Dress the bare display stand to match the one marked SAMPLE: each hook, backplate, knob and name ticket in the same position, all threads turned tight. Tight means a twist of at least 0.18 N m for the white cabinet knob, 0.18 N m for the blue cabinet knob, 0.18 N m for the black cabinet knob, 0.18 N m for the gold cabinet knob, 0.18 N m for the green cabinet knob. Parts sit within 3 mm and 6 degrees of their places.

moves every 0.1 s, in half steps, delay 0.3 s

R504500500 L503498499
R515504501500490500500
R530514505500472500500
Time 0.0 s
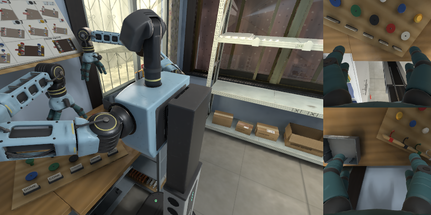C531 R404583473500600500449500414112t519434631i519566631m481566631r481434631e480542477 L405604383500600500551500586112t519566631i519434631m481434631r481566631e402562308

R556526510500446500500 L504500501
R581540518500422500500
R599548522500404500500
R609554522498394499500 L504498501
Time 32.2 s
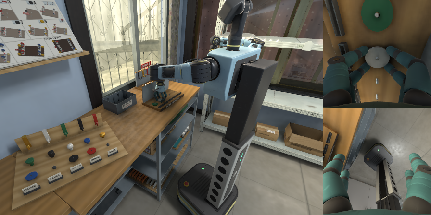C531 R605603567500600500600500496112t519434631i519566631m481566631r481434631e681557558 L502661541501600500421501562032t519524631i519476631m481478631r481522630e498579470

L499468497t500502500i500498500
L494440493500502500500t499500500m500497500r500502500
L487414484500504500500t500500501
L464416461500512500500
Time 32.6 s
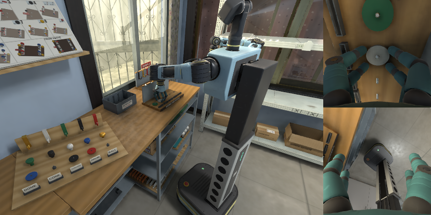C531 R605603567500600500600500496112t519434631i519566631m481566631r481434631e681557558 L502660541501600500421501561037t519527631i519474631m481476631r481525631e498578469

L432444432500520500500
L407474407498528499500
L394492396498530499500
L392498391498532499500e462486402
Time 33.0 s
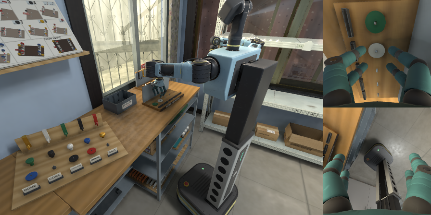C531 R605604567500600500600500496112t519434631i519566631m481566631r481434631e681557558 L498647538500600501424500565039t519527631i519472631m481473631r481527631e493572465

L393500391500532500500e469488405
L393500391500532500500e477490412
L395500394500530500500
L398500397498530499500
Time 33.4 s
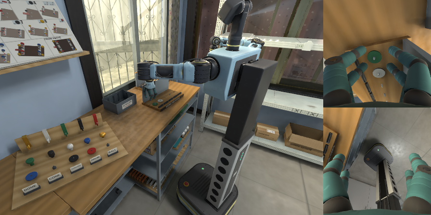C531 R605603567500600500600500496112t519434631i519566631m481566631r481434631e681557558 L480645520501600501438500578039t519527632i519472631m481473631r481527631e484569448

L404500404497528501500
L416500417499524502500
L437500436499520502500
L459500457
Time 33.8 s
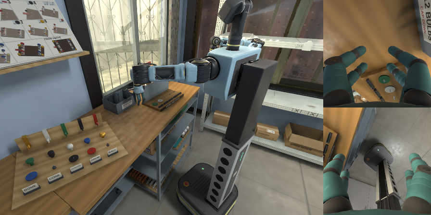C531 R605603567500600500600500496112t519434631i519566631m481566631r481434631e681557558 L461645501501600500454500589039t519527632i519472631m481473631r481527631e481567432

L481498478500506500500
hold
hold
hold
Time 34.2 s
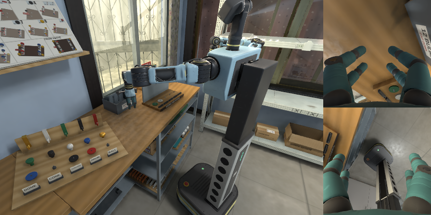C531 R605603567500600500600500496112t519434631i519566631m481566631r481434631e681557558 L450645490501600500464500593039t519527632i519472631m481473631r481527631e481567424

hold
B500504501
B500510503
B499518505
L496502492500500500500 B499525507
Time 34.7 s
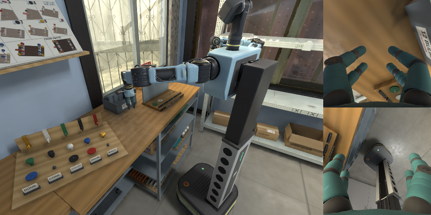C531 R605603567500600500600500496112t519434631i519566631m481566631r481434631e681557558 L449645490501600500464500593039t519527632i519472631m481473631r481527631e481567423

B499532509
B499539511
B499545512
B498549514
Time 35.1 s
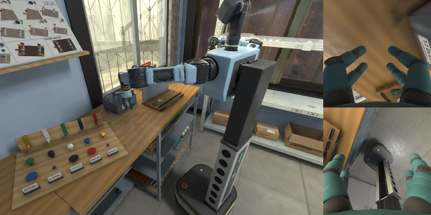C531 R599604563500600499600500497112t519434631i519566631m481566631r481434631e674557554 L444645483501600500463500593039t519527632i519472631m481473631r481527631e476567417

B498554515
B498558516
B497562517
B497564518
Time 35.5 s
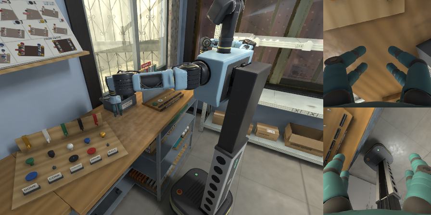C531 R580603549500600500600500501112t519434631i519566631m481566631r481434631e657557544 L429645464501600500460500592039t519527632i519472631m481473631r481527631e464567399

B497566519
B497567519
B497566519
B498565518
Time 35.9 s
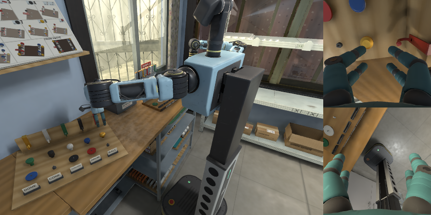C531 R556603529500600500600500506112t519434631i519566631m481566631r481434631e633557527 L409645436501600500455500589039t519527632i519472631m481473631r481527631e447567373

B498564518
B498562517
B497558516
B498554515
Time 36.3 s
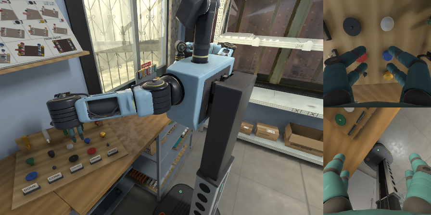C531 R531603506500600500599500512112t519434631i519566631m481566631r481434631e608557509 L390645404501600500450500587039t519527632i519472631m481473631r481527631e431567344

B498549514
B498543512
B499537511
B499531509
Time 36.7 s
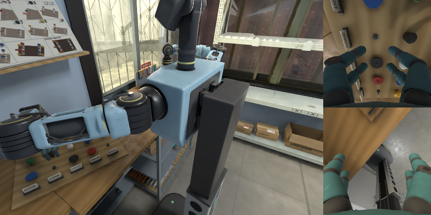C531 R510603484500600500599500517112t519434631i519566631m481566631r481434631e586557491 L373645376501600500446500584039t519527632i519472631m481473631r481527631e418567318

B499525507
B499518505
B500510503
hold
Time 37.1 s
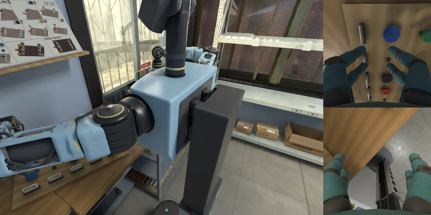C531 R496603469500600500598500520112t519434631i519566631m481566631r481434631e573557479 L364645357501600500443500582039t519527632i519472631m481473631r481527631e411567300

hold
L496508516
L485522524
L472542541
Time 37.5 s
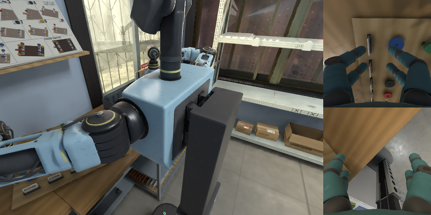C531 R492603464500600500598500521112t519434631i519566631m481566631r481434631e569557475 L361645350501600501442500582039t519527632i519472631m481473631r481527631e409567295

L464556551499500502500
L469568548
L478570536
L490560522
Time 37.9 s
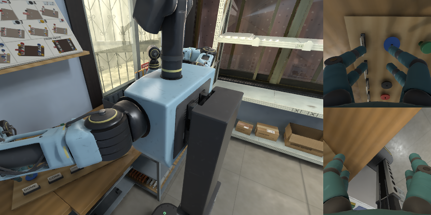C531 R493603465500600500598500521112t519434631i519566631m481566631r481434631e569557475 L359649355501600500442500582039t519527632i519472631m481473631r481527631e407570301

L496544509
L500524500
L501510498
hold
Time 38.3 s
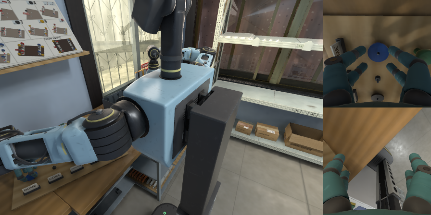C531 R493603465500600500598500521112t519434631i519566631m481566631r481434631e569557475 L354661362501600500442501582039t519527632i519472631m481473631r481527631e407577315

L503500499
hold
hold
hold
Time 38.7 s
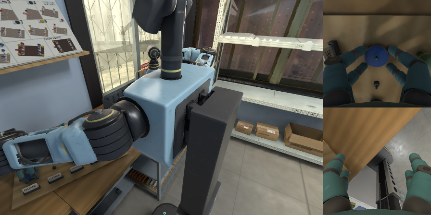C531 R493603465500600500598500521112t519434631i519566631m481566631r481434631e569557475 L354664363500600500442500582039t519527632i519472631m481473631r481527631e408579317

L501498496
L502498494
hold
L501498496
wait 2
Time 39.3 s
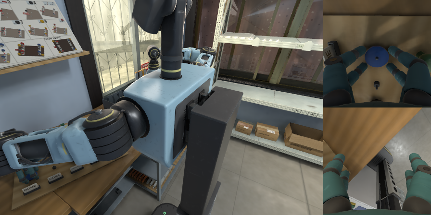C531 R493603465500600500598500521112t519434631i519566631m481566631r481434631e569557475 L354664362500600500442500582039t519527632i519472631m481473631r481527631e407579317

hold
Lt500494499i500505500m500505500r500496500
hold
Lt500494499
Lt500495500i500505500m500505500r500496500
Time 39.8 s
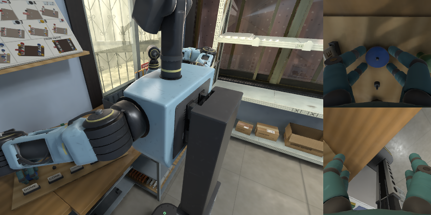C531 R493603465500600500598500521112t519434631i519566631m481566631r481434631e569557475 L353664362500600500442500582039t519527632i519472631m481473631r481527631e407579317

Lt500501500i500499500m500505500r500496500
Li500499500m500499500
Lt500497499i500504499m500503499r500498500
Lt500493498i500510497m500509497r500493498
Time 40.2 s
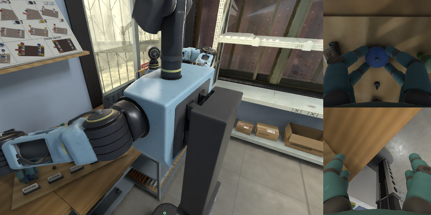C531 R493603465500600500598500521112t519434631i519566631m481566631r481434631e569557475 L353664362500600500442500582030t519522631i519476631m481478631r481523631e407579317

Lt500492498i500511497m500511497r500491497
hold
L503490499
L503474499
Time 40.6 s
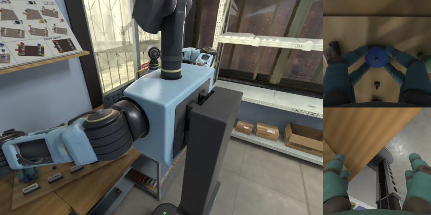C531 R493603465500600500598500521112t519434631i519566631m481566631r481434631e569557475 L353664362500600500442500582028t519522631i519477631m481479631r481522631e407579317

L504448500500498500500i500510498
L508420501500494500500r500491497
L526410510500478500500t500493498i500511497m500510497
L558422528500448500500t500492498i500513496m500511496r500489497
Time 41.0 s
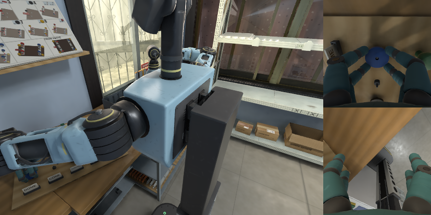C531 R493603465500600500598500521112t519434631i519566631m481566631r481434631e569557475 L354662362500600500442500582028t519521631i519477631m481479631r481521630e407578316

L587446546500420500500i500514496m500512496
L607466555501402498500
L614478560501396498500t499491498e497480501
L616482561501394498500m500510497e498486512
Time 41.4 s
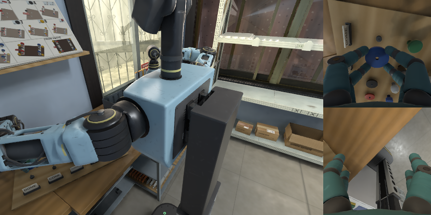C531 R493603465500600500598500521112t519434631i519566631m481566631r481434631e569557475 L360648366499600500427499568028t519521630i519477631m481480630r481520630e406571309

L607486555501402498500e497492518
L587488546501420498500e498496523
L562492530501444498500
L535494515501470498500
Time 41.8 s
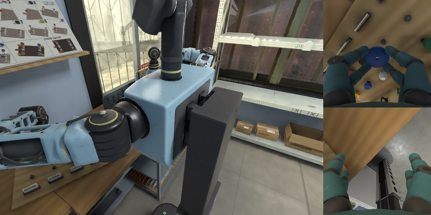C531 R493603465500600500598500521112t519434631i519566631m481566631r481434631e569557475 L379643377499600500401499512027t519521631i519478631m481481630r481520630e406567307

L515498506501488498500
hold
L501500498501500498500
hold
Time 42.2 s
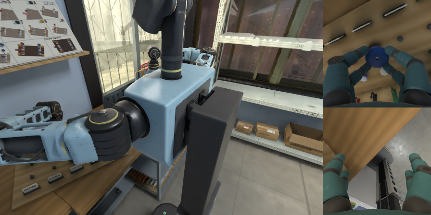C531 R493603465500600500598500521112t519434631i519566631m481566631r481434631e569557475 L389642382499600500402499480027t519521631i519478631m481481630r481520630e406566310

hold
B500499498
B502494492
B504485482
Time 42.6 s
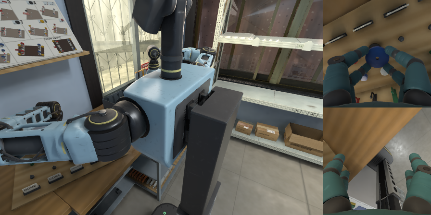C531 R493603465500600500598500521112t519434631i519566631m481566631r481434631e569557475 L389642382500600500402500479027t519521631i519478631m481481630r481520630e406566310

B506476471
B508468461
B509461453
B510454445
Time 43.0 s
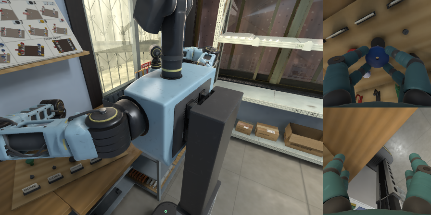C531 R498603469500600500598500518112t519434631i519566631m481566631r481434631e573557477 L391643390500600501401500483027t519521631i519478631m481481630r481520630e406566316

B511448438
L503496497 B512443432
B512440428
B513437425
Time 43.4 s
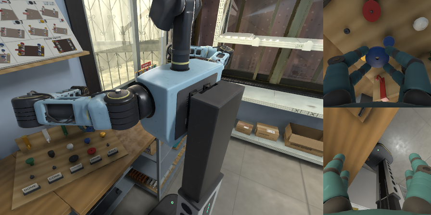C531 R523603489500600500600500502112t519434631i519566631m481566631r481434631e596557484 L406643427500600500400500498027t519521631i519478631m481481630r481520630e408566348

B513436423
B513436423
B512437425
B512440428
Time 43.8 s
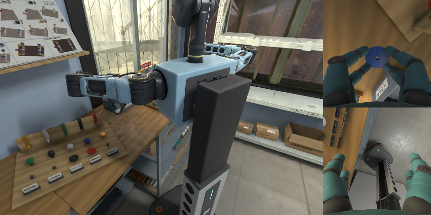C531 R565603510500600500598500480112t519434631i519566631m481566631r481434631e634557489 L437642476500600500402500520027t519521631i519478631m481481630r481520630e421566396

Lt499491497i501514496m501509498 B512443431
B511448437
B510453444
Li501514495m501510497r501491497 B509460452
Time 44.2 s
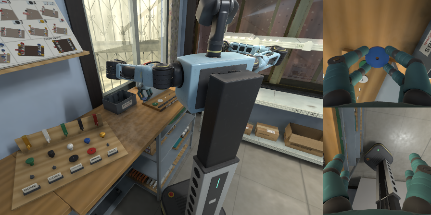C531 R612604522500600500591500459112t519434631i519566631m481566631r481434631e674557485 L479642516500600500409500542027t519521631i519478631m481481630r481520630e445566443

B508467460
B506475470
B504484480
B502493490
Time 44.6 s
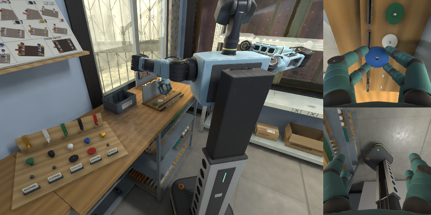C531 R646604523499600500583500445112t519434631i519566631m481566631r481434631e703557476 L514642539499600500417500556027t519521631i519477631m481480631r481519630e470566475

hold
hold
hold
hold
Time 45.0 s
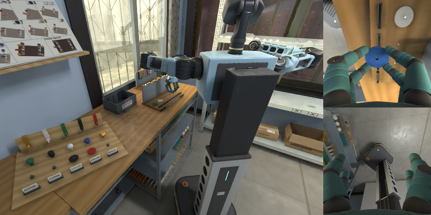C531 R656604522499600500580500440112t519434631i519566631m481566631r481434631e713557472 L526642545500600500420500560027t519521631i519477631m481480631r481519630e481566485

hold
Li501514496m501510497r501491498
Li501514496m501510497r501491498
Li501514496m501510497r501491498
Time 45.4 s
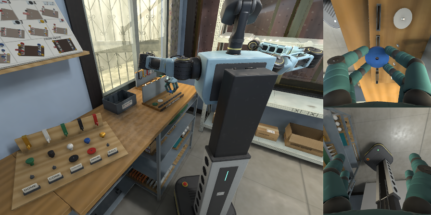C531 R655603522500600500580500440112t519434631i519566631m481566631r481434631e713557472 L525642545500600500420500560027t519521631i519477631m481480631r481519630e481566485

Li501514495m501510497r501491497
Li501514495m501510497r501491497
Li501514496m501510497r501491497
hold
